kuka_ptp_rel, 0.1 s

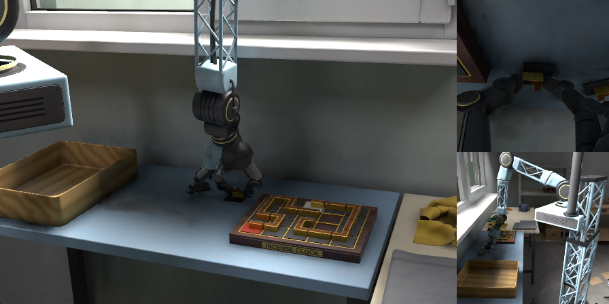R joints -11 64 7 114 -15 -22 -100, 663 231 30, 34 28 -90, -61 79 1, 25, tips 0 -26 175, 30 117 163, 0 23 178, -30 116 164. Torso joints 693. Camera -61 -992 624, 47 82 -33, 86 -51 -3

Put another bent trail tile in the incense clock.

PTP_REL {A1 -0.05, A2 -0.06, A3 -0.02, A4 0.09, A5 0.05, A6 -0.05, A7 0.00}
GRIP(10.6)
SET_index({index_x 0.0, index_y -2.4, index_z 1.3})
SET_ring({ring_x 0.0, ring_y -1.0, ring_z 0.7})
